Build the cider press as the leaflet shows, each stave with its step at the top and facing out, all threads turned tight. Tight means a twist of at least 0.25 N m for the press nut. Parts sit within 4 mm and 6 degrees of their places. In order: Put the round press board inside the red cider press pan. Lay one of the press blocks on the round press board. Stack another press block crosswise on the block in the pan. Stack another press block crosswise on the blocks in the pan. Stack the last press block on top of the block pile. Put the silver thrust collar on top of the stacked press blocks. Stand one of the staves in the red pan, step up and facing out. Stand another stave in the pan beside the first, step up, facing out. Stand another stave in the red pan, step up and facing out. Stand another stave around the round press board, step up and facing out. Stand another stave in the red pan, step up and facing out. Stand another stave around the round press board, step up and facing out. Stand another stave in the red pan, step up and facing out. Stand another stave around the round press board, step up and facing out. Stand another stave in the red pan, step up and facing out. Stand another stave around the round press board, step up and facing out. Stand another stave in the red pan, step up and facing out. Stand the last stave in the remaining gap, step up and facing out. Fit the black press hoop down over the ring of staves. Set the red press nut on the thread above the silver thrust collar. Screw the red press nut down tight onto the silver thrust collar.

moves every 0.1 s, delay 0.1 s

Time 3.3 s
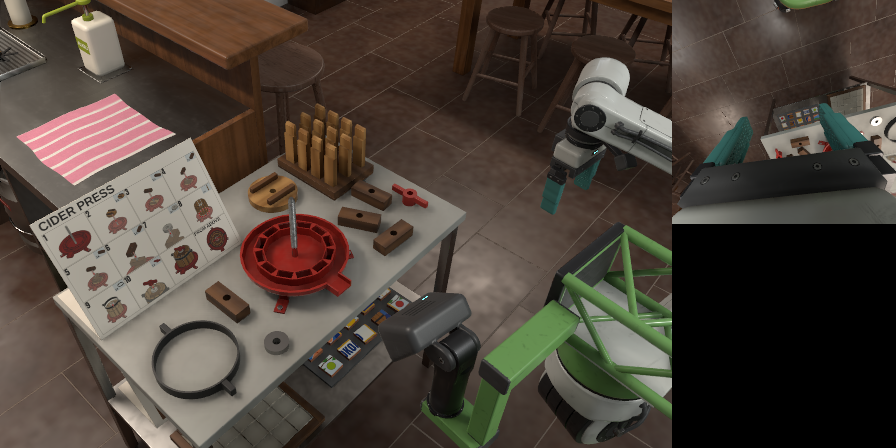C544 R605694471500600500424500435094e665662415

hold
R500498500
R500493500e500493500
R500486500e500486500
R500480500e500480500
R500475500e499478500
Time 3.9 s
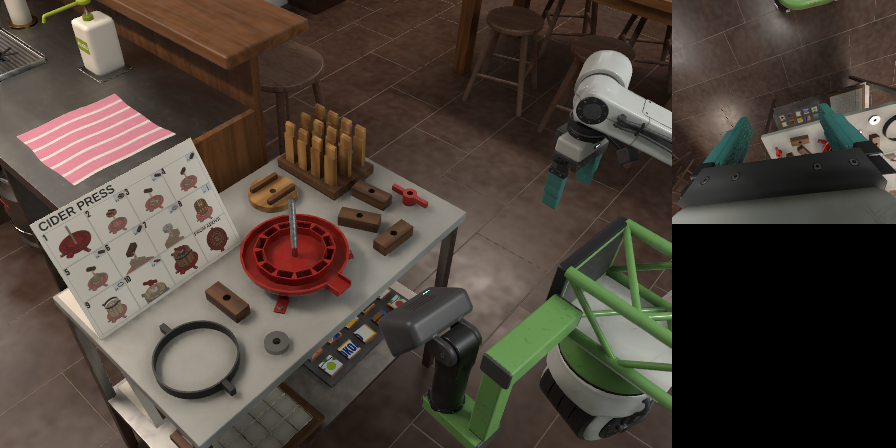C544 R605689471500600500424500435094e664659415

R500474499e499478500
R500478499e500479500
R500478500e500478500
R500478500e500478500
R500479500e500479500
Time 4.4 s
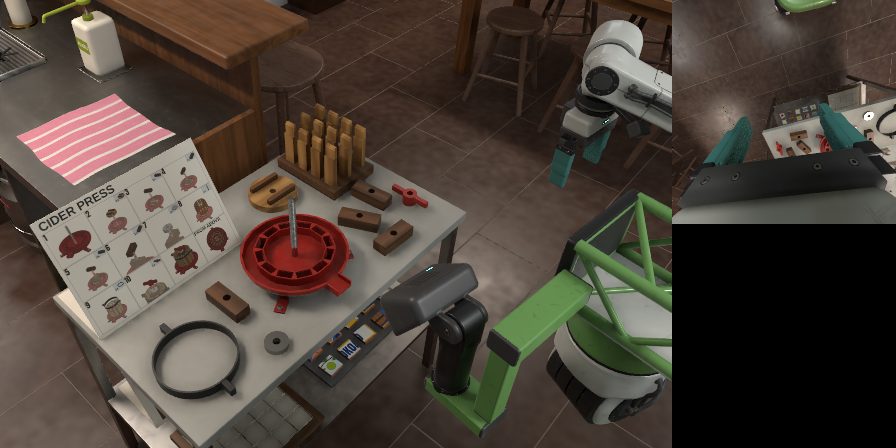C544 R605678471500600500424500435094e664648415

R500480500e500480500
R500480500e500480500
R500480500e500480500
R500480500e500480500
R500480500e500480500
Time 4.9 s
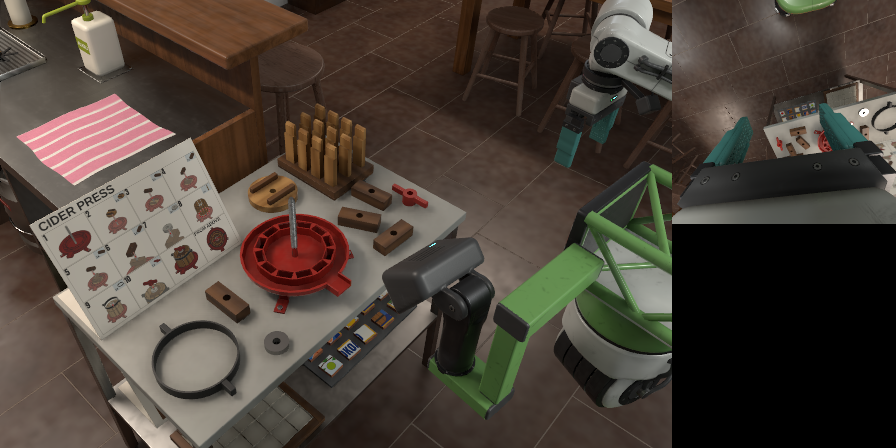C544 R605666471500600500424500435094e664636415

R500481500e501481500
R500486500e502482500
R500492500
hold
hold
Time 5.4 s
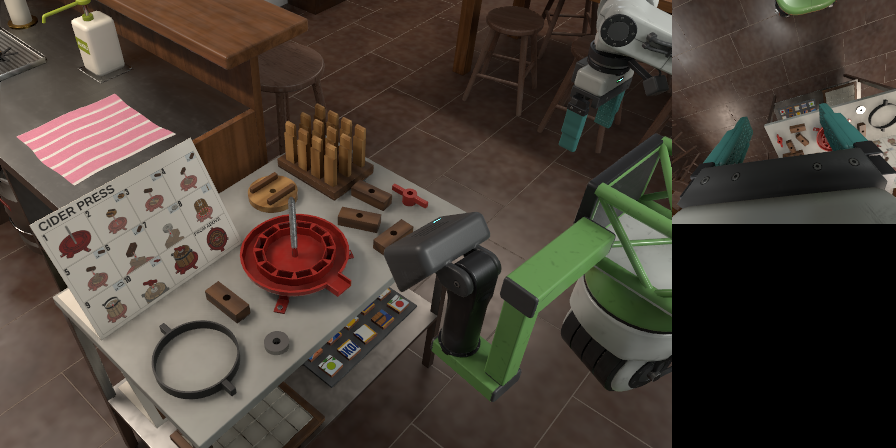C544 R605659471500600500424500435094e665627415

hold
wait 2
B501499500
B504495501
R500500500 B509490502
B514485503
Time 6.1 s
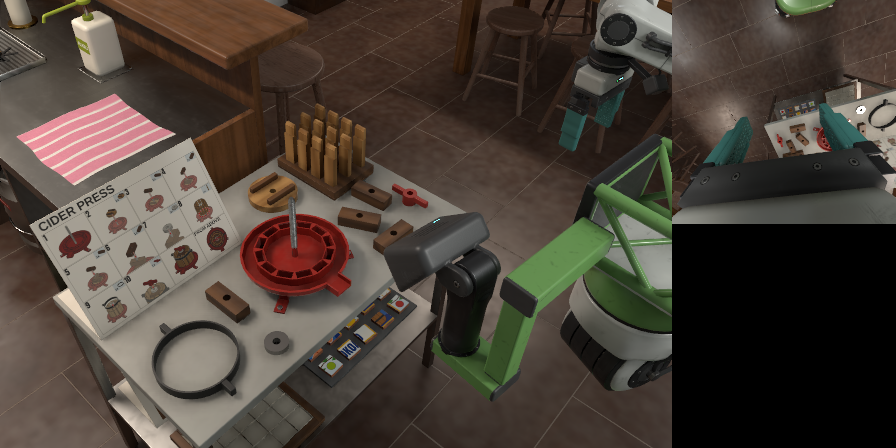C544 R605658472500600500424500435094e665627416

B518481503
B522477504
B525472505
B529468506
B533465506
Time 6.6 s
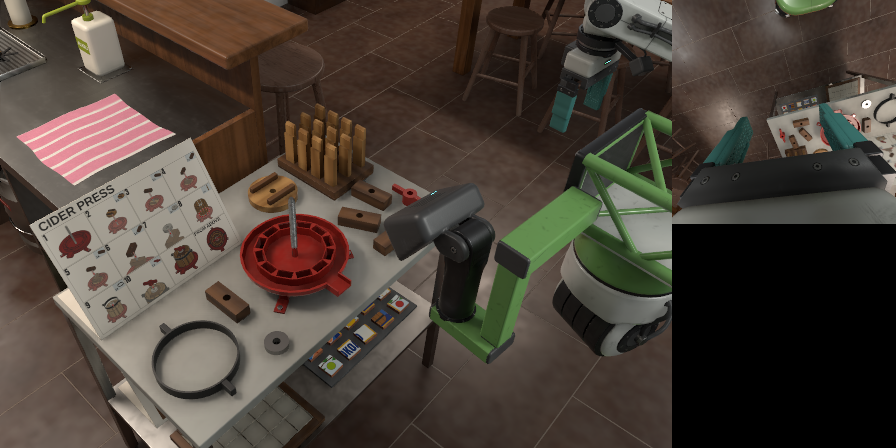C544 R605658485500600500425500434094e665628432

B535462507
B538460507
B540457508
B542455508
B543454508
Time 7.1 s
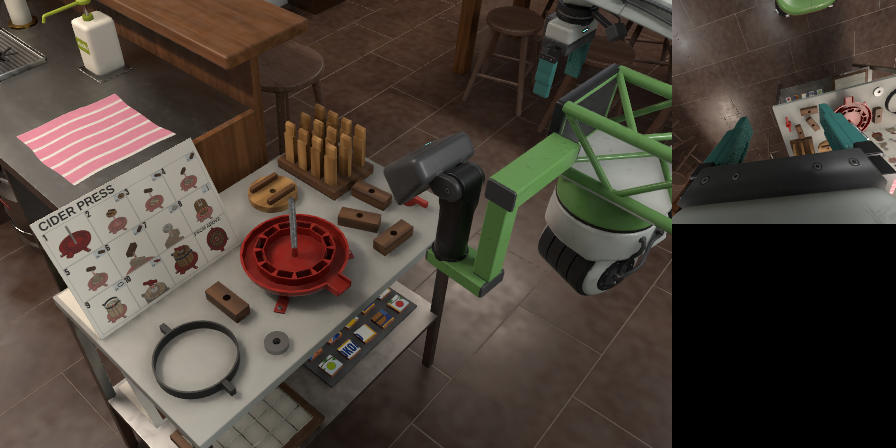C544 R603658512500600500427500432094e665628462

B543454508
B543453509
B544453509
B543454508
B542455508
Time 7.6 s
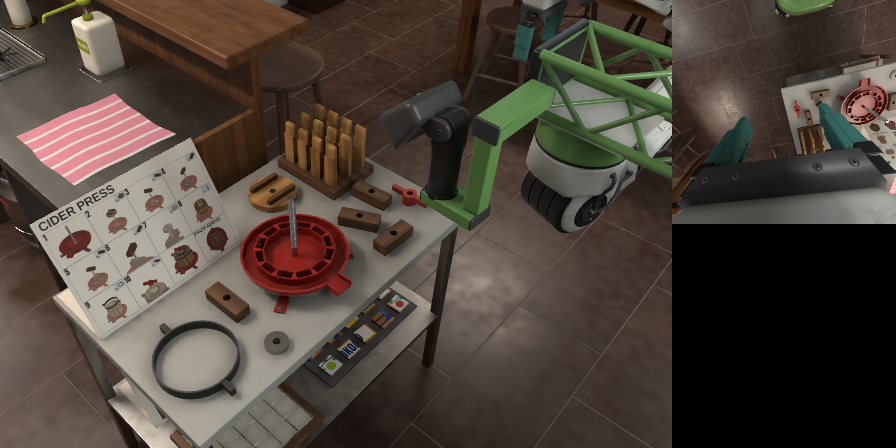C544 R600659549500600500429500429094e663627498

B540457508
B538459507
B536461507
B533464507
B530468506
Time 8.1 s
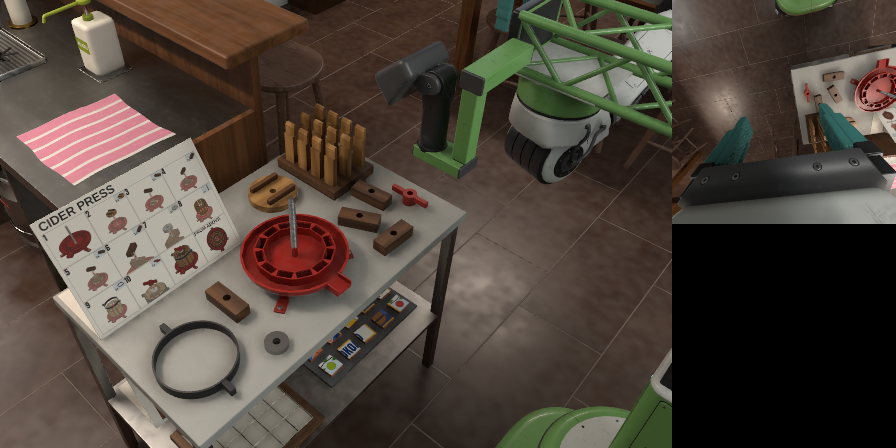C544 R596659580500600500432500427094e661627531

B526472505
B522476504
B518480503
B514485503
B510490502
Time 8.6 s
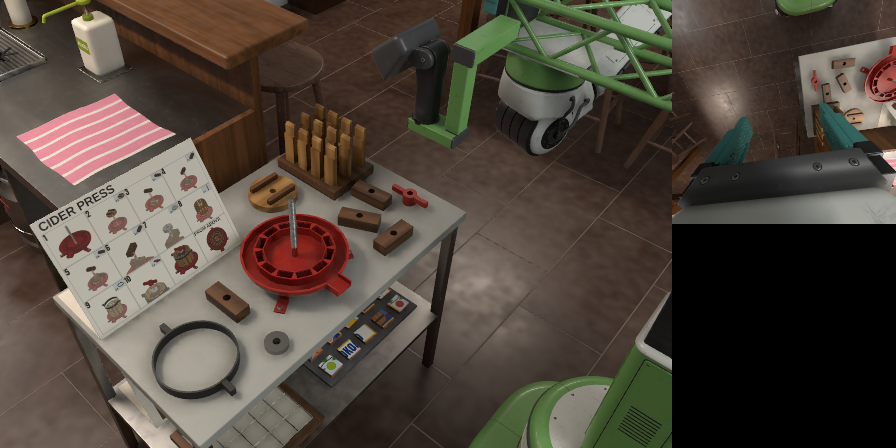C544 R594659598500600500433500426094e659627551

B506494501
hold
hold
hold
hold
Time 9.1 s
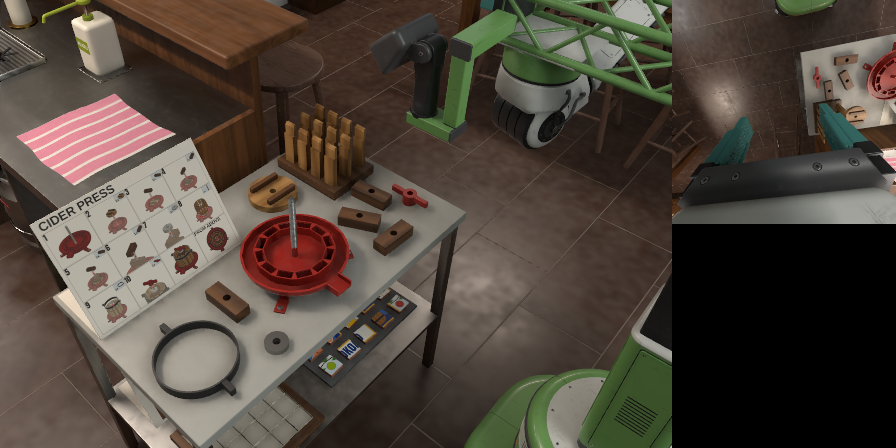C544 R593658603500600500433500426094e659627555

R498496499500499500500
R494494499500498500500
R485500497500495499500
R475511495499492499460
R465524494499489499460
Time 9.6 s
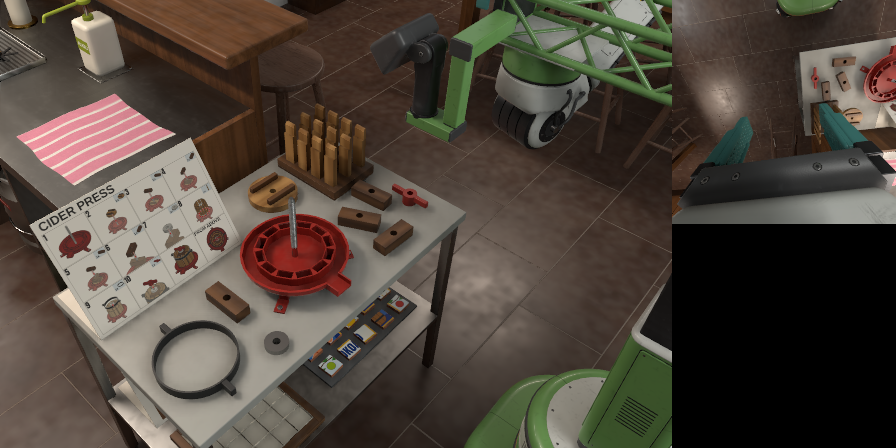C544 R588658602501600500437500422094e657627557

R459534493499487499460e482508526
R455539491499486499500e478510529
R454542491499485499460e474512531
R454543491499485499460
R454543491500485499460
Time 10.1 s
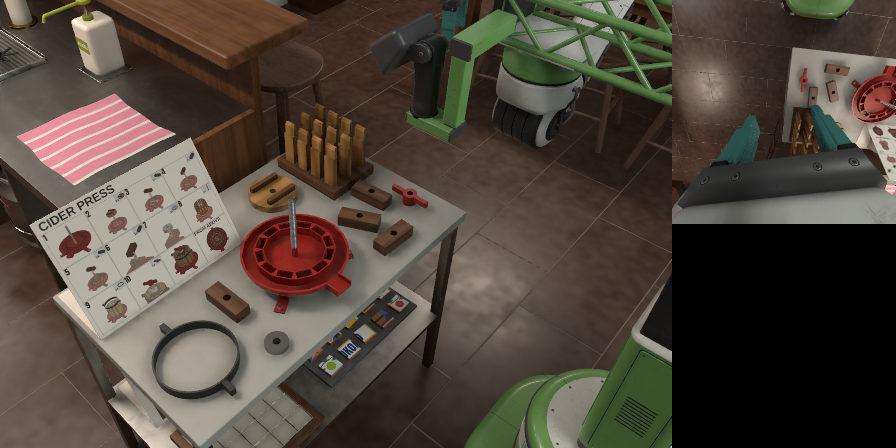C544 R566678598504600498459500409068e646631571

R454543491500485499468
R454543491500485498500
R454543491500485498500e456518528
R454543492499485499500
R454542492500485499500
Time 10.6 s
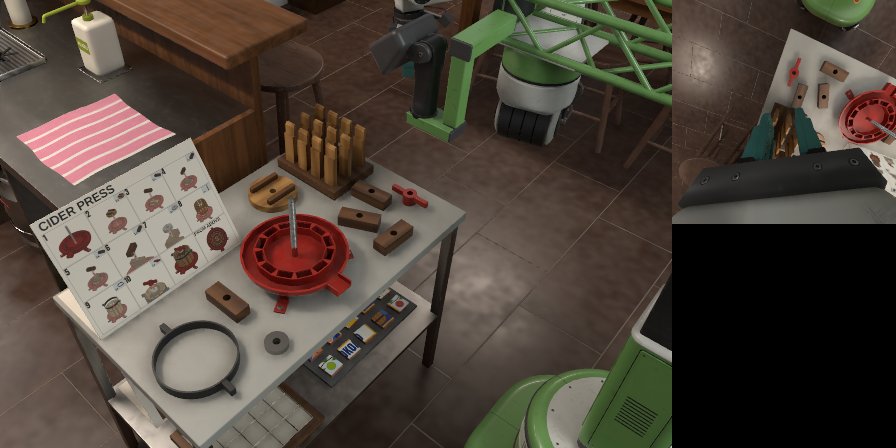C544 R541701593508600499485500401032e625641588

R454542492500485499500
R454543492500485499500
R454543493501485499500e448525511
R454543493501485498500e447524507
R454542493501486498500e446526503
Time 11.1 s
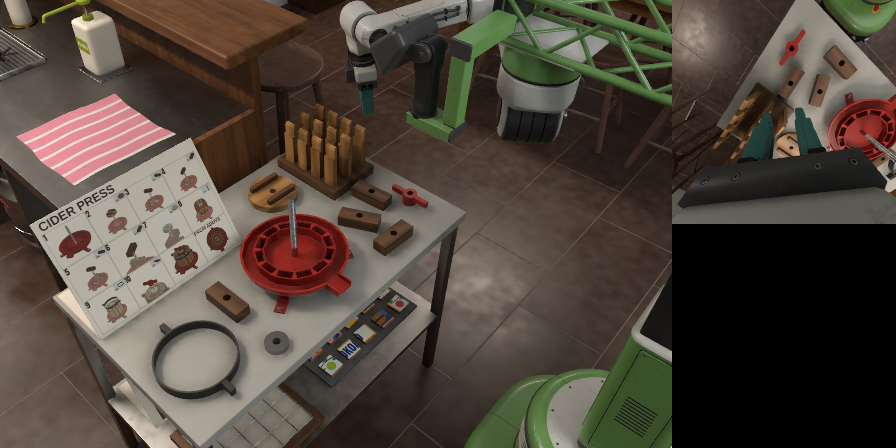C544 R519722589511599501511500401032e598655598

R454543493501486499500e447528499
R454543493501485499500e448529495
R454543493501485499500e449527492
R453543493501485499500
R453542493501485499500
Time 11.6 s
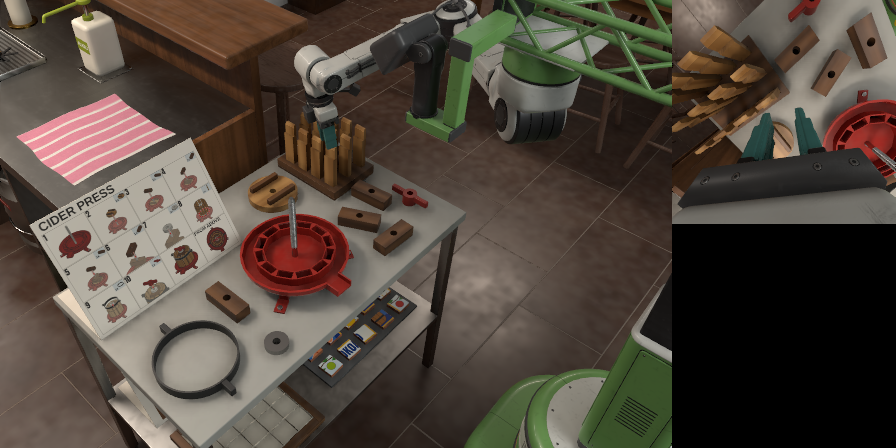C544 R492748584514599506540500408032e569669596

R453542494501485499500
R453543494501485499500e452525474
R454542494502486499500
R457538495502487500500
R463534496501488500500
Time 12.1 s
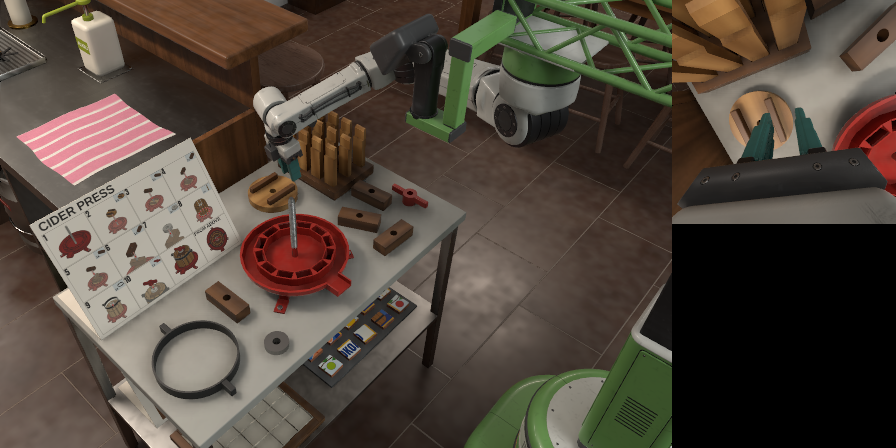C544 R467771579515598511563499422032e542684583

R472525498501491500500
R481517499501494500500
R489509500501497501500
R494504500
R497501500
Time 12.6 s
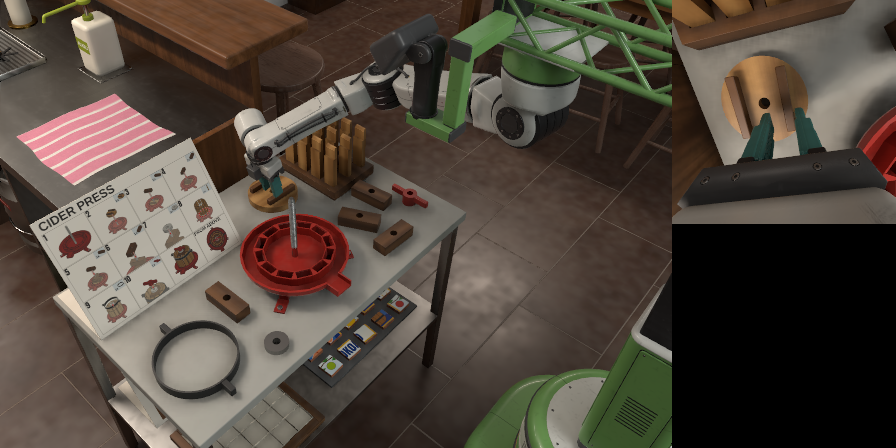C544 R456781578514598514572500431032e528693570

R499500501500499500500
hold
R501500500500500500500
hold
hold
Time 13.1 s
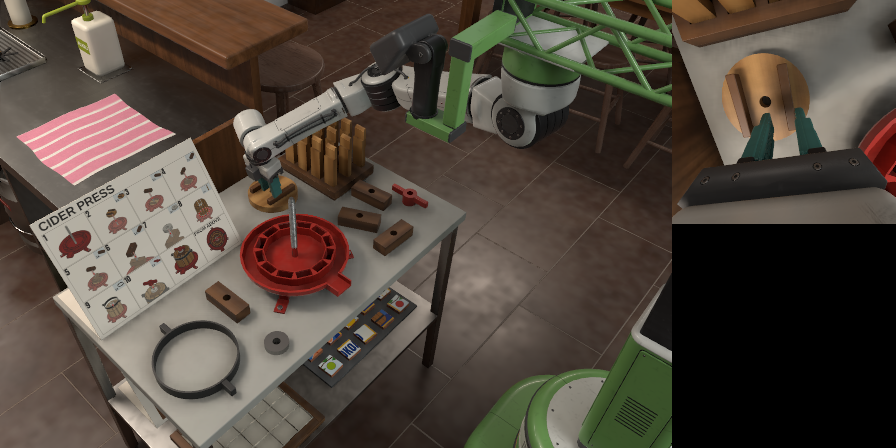C544 R455782578514598515573500432032e528694569

R500499501
hold
R500500500
R503503498
R505507496500501500500
R505511497e502503500
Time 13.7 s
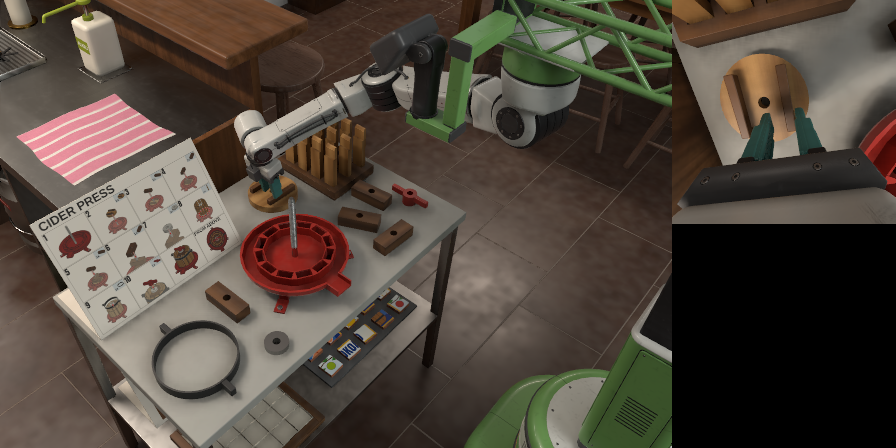C544 R456783578514598515573500431032e528694570

R502514498500500500468e499505496
R501511499500500500500
R500506500
R500502500
hold
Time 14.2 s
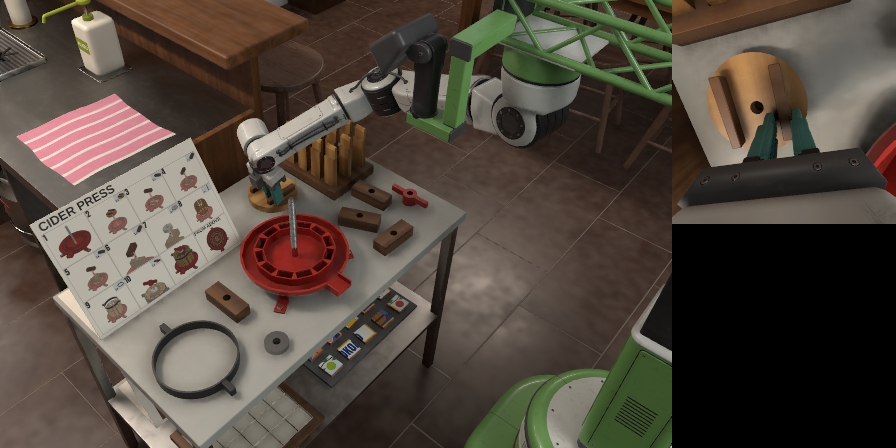C544 R457788577514598514572500431019e528697568

hold
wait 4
R500493500
R501484499
R502470495
R503458489e507473515
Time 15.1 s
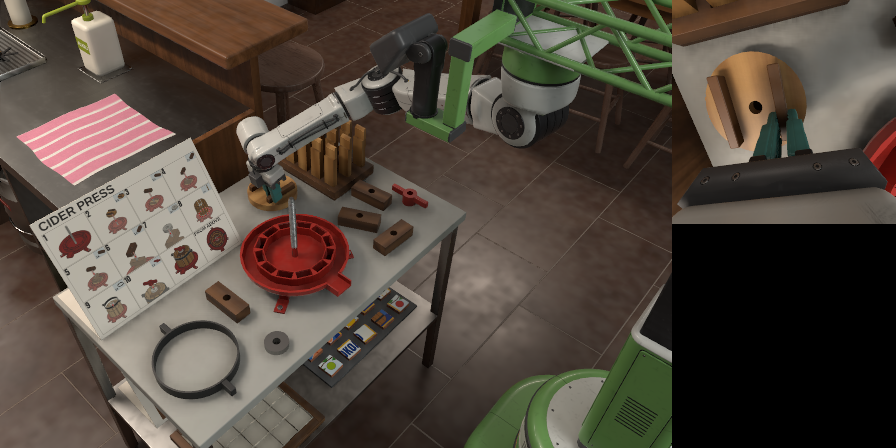C544 R457785577514598514572500431014e529695570

R506448478e509467517
R509444469e508466515
R511446462e507468511
R511447458e503469506
R513449455e499470502
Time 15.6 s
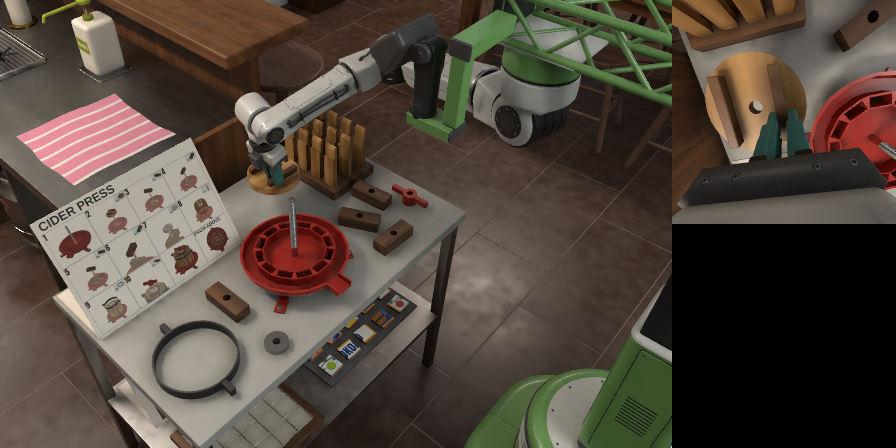C544 R461760564513598514572500431014e533680577

R513450455500499500500
R513451454
R513451453e493471493
R514457449e488473488
R515464445500499499500e487477486
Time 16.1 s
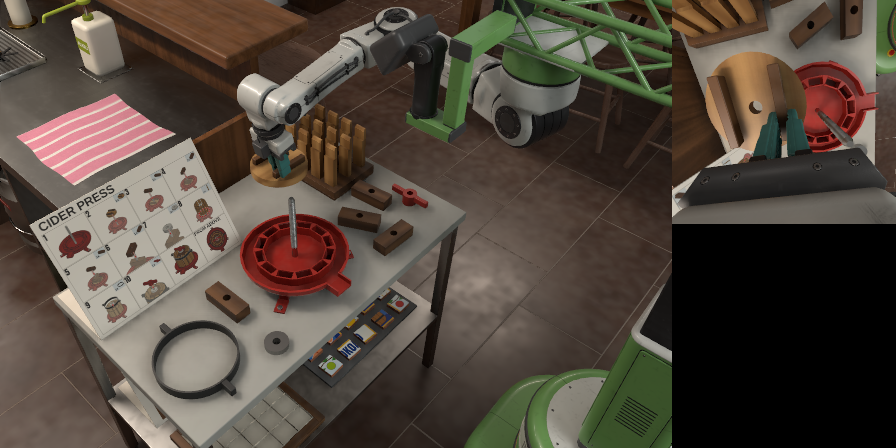C544 R467736543513598514573500431014e532665577

R516478444e483488483
R515490446e482495482
R512500457e484498483
R508504469
R505504482
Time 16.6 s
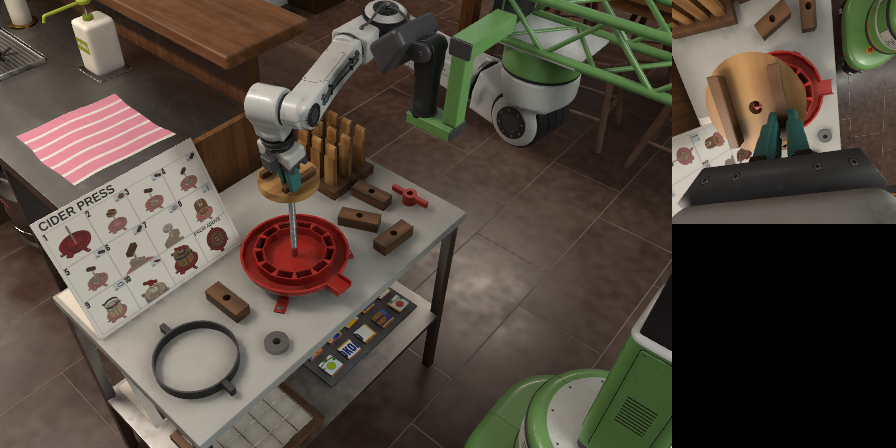C544 R476724513514598515573500432014e524658569

R502502491
R501501497
hold
hold
hold
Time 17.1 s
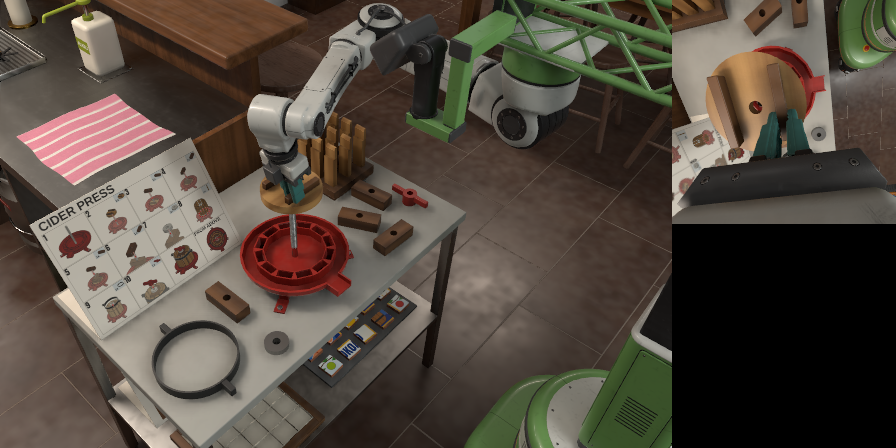C544 R477726508514598514573500432014e522659567

hold
R499504500501498500500
R499509500
R499513500501499500500
R500515501
R500518500
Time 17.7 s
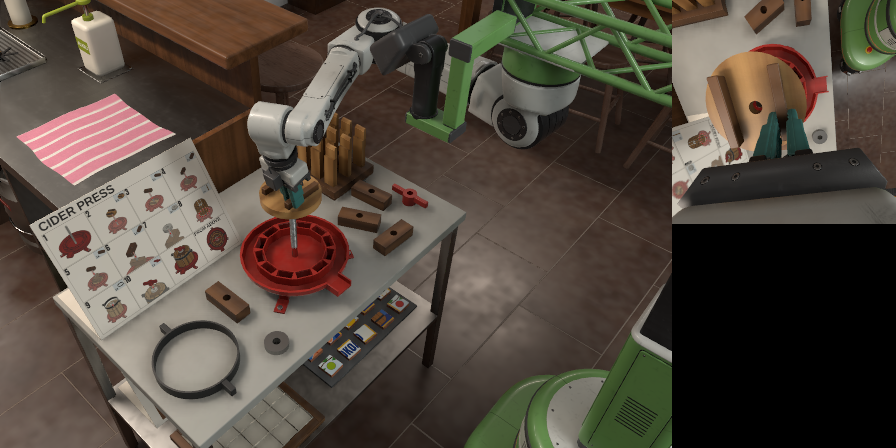C544 R477730508514598515575500433014e522662566

R500523500
R500534500e498518499
R501543500
R500548499
R500550500e497530494
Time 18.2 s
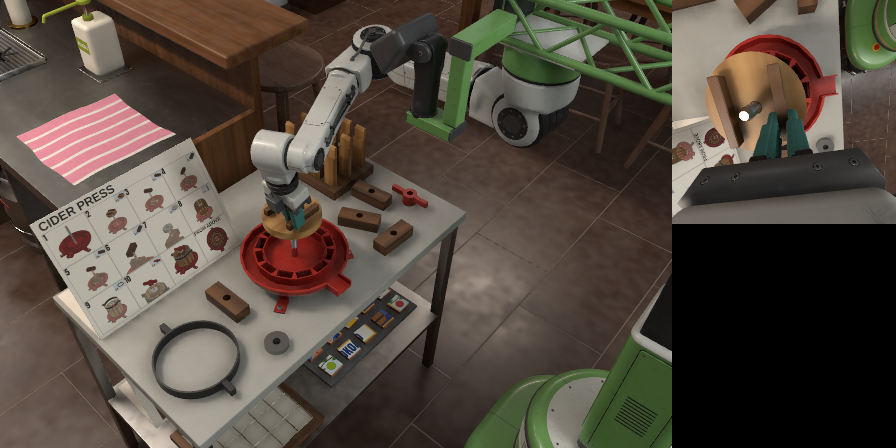C544 R477748508514598515575500434014e521671566

R500550500e498527494
R501547500e498525493
R501539500
R500529500
R500517500
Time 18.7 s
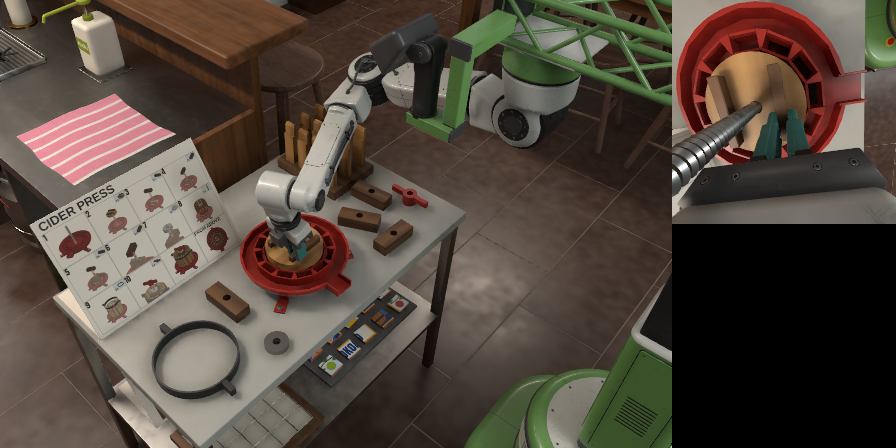C544 R477773508514598515575500434014e520686563

R500508500
hold
hold
R500500500500500500510
hold
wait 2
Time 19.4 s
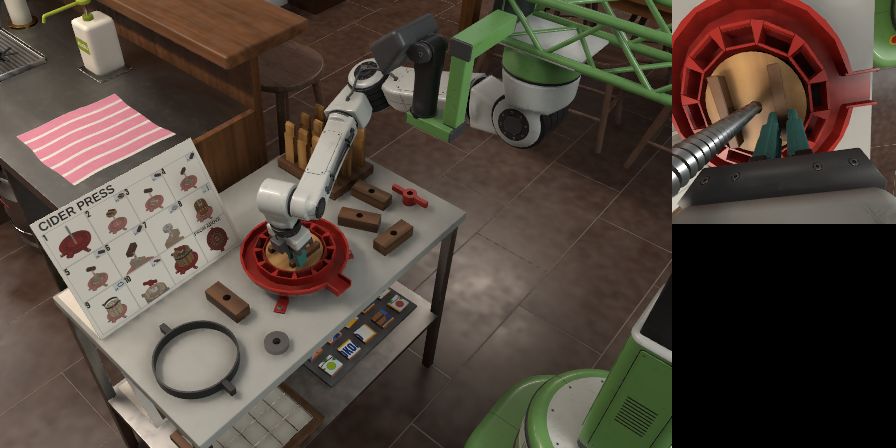C544 R477777508513598515575500434014e520689562

hold
hold
R500499500
R499494498
R497487495
R498479492500501500500
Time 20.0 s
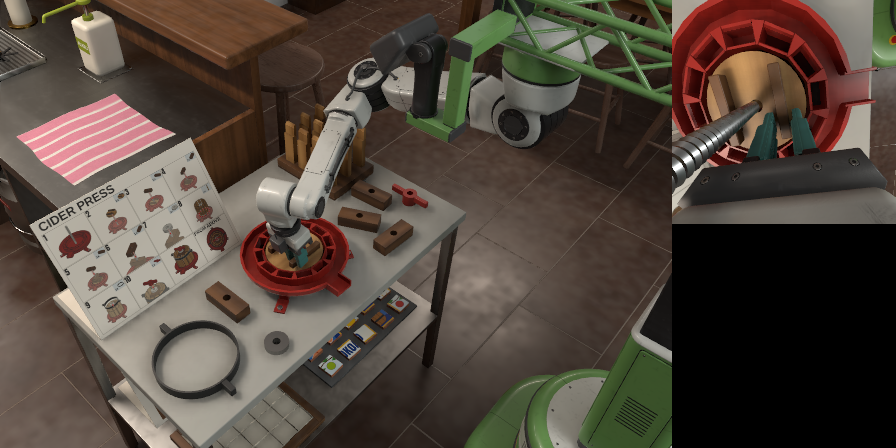C544 R476776508513598515575500434024e520689562

R504474491499504501500e499485503
R519477493498509502500
R535485497497513503536
R549495501496517504500
R558503506496520505500
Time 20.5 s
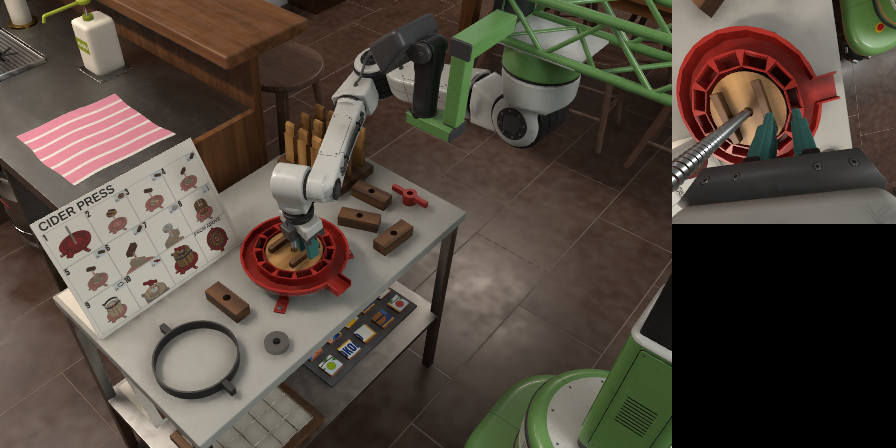C544 R483765505512599511566501425024e523684567

R560509514496523506500e552516540
R557510523496525508500e562516539
R550510533496526508500e575516539
R542510543497527509500e585513534
R531511553498527509500
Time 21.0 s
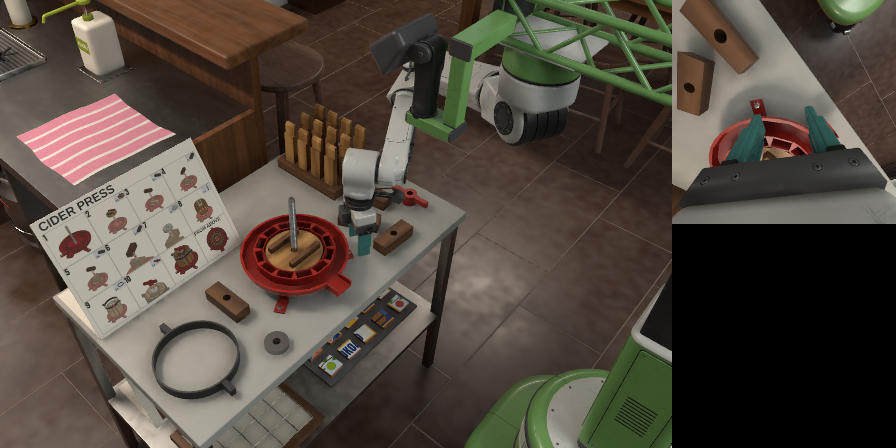C544 R515770517500600500524500403060e553692588

R521511559500527508500
R515511563501526508500
R512511565501526509500e575499501
R512510566502526509500
R511509564503525508500
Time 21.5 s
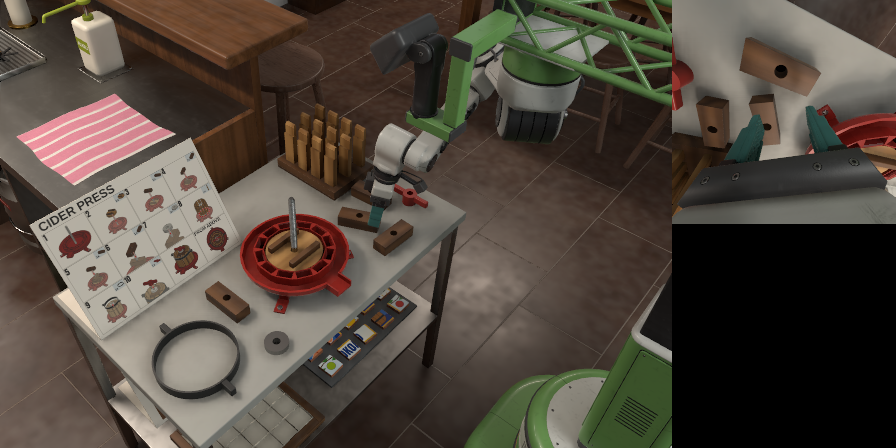C544 R525776550484599504475500403060e598695595

R511509558503522507500
R509507550503519506500
R507505538503515504500e522504492
R505503526503510503500
R503502515502506501500
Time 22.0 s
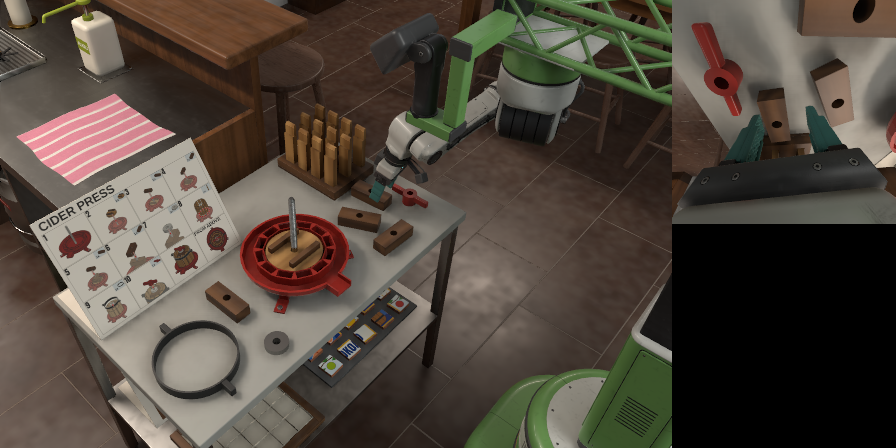C544 R529779575477596515445500417060e621697590

R501501507501503501500
R500500503
hold
R500500500
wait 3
R500505500
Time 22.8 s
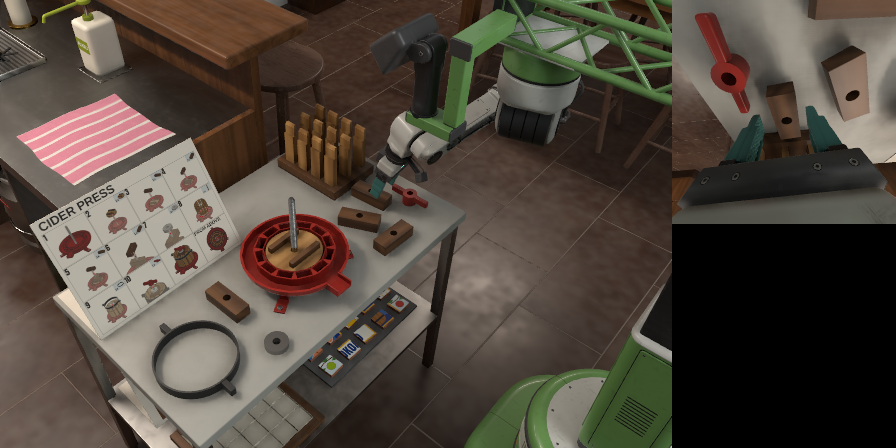C544 R530780579476595518440500420060e623698589

R500511501
R499515501
R499516501500501500460
R500513500500501500460
R500507500500500500460
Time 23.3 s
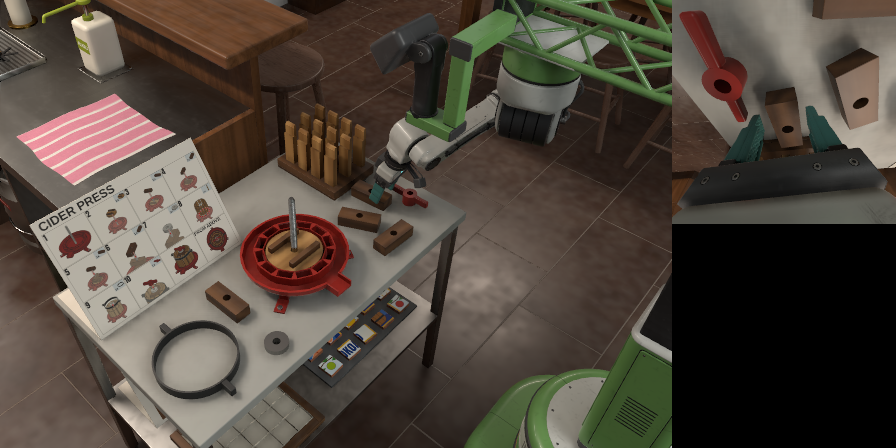C544 R530785579476595518440500420060e622702588

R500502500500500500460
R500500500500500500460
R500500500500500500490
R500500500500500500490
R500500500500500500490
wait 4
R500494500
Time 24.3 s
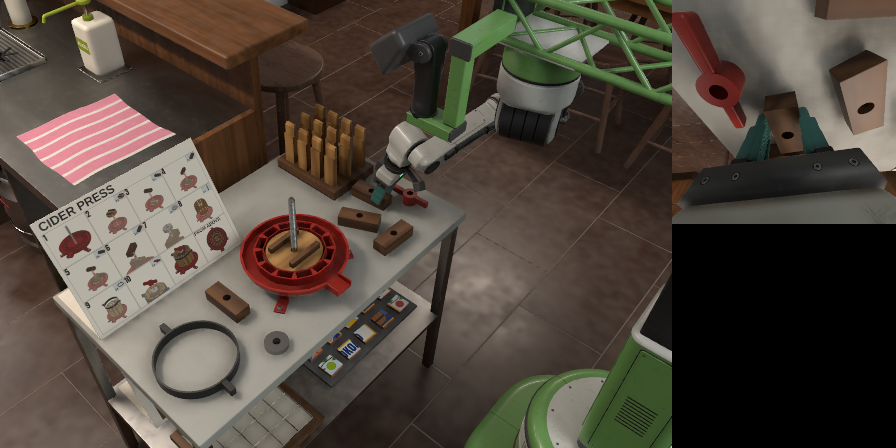C544 R530788580476595518440500420042e622704587

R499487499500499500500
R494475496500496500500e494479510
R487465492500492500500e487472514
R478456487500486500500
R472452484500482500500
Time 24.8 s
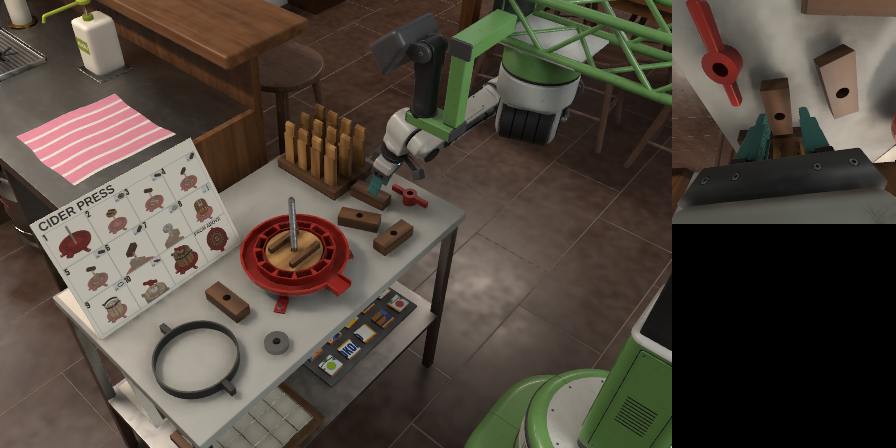C544 R526776577475595516447500415040e620696591

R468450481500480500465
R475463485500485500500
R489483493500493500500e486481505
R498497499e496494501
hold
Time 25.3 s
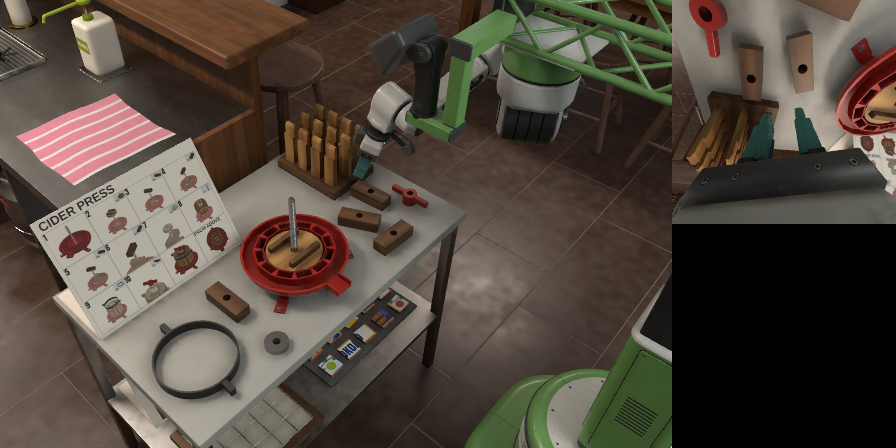C544 R515758571472595510469501405031e607680597

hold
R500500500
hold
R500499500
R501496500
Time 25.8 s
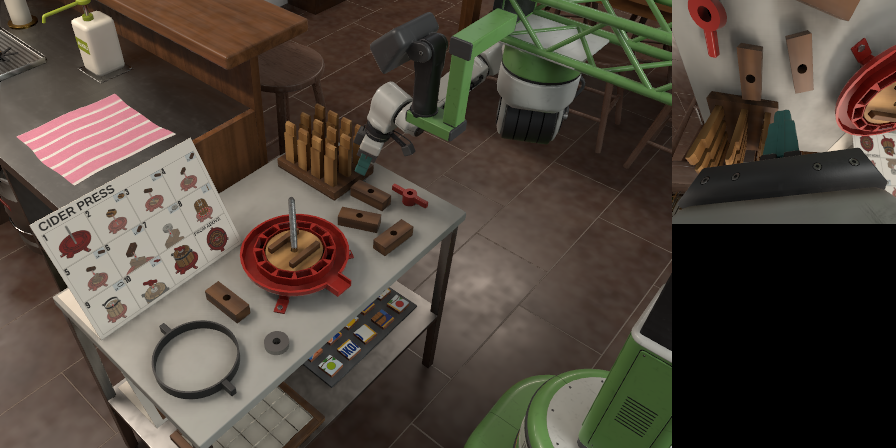C544 R515758570472595510468500405000e607680597

R503495501500502500500
R507501504500505500500
R512511507500508500540
R517523510500512500540
R520533512500514500540
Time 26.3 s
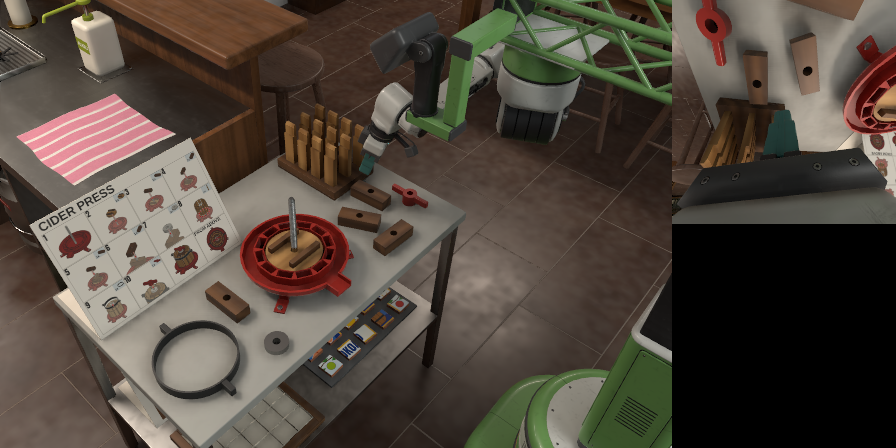C544 R518760573473595512460500408000e611682596

R520537512500514500540e519530489
R519535510500513500540e516526489
R515527508500510500540
R510519506500507500534
R506511503500504500500
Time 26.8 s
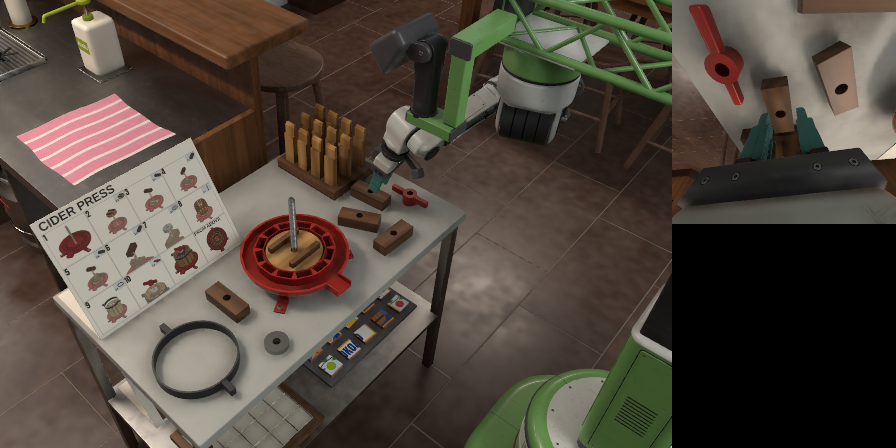C544 R527776578476596517442500419035e620696591

R504506502500503500500
hold
hold
hold
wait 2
R500505500
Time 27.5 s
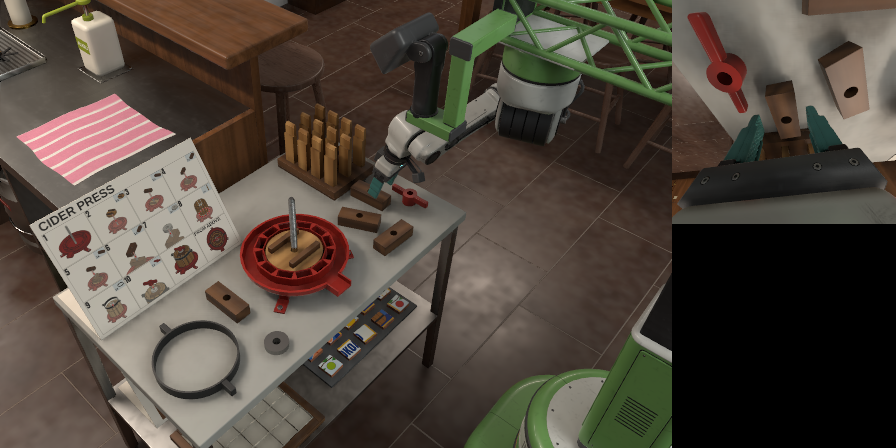C544 R529780579477596518438500422060e622699589

R500511500
R500516500
R500517500500499500460
R500513500500499500460
R500507500500500500460
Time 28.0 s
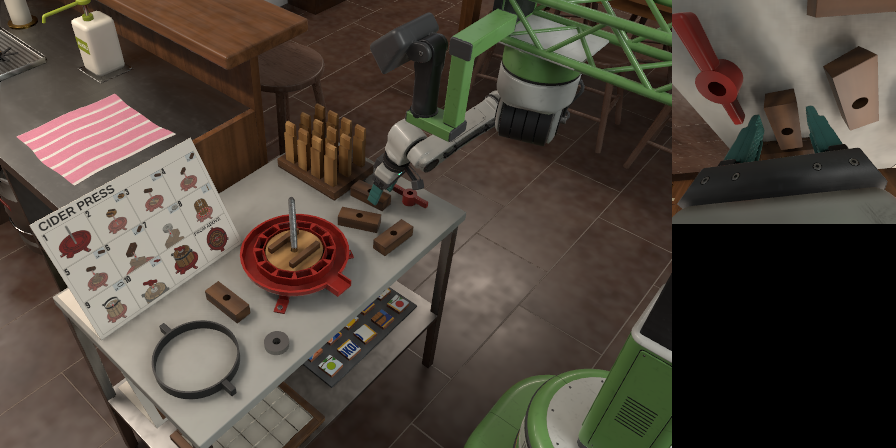C544 R529787579477596518438500421060e621703588

hold
hold
R501500500500500500460
R501500500500500500460
R500500500500500500490
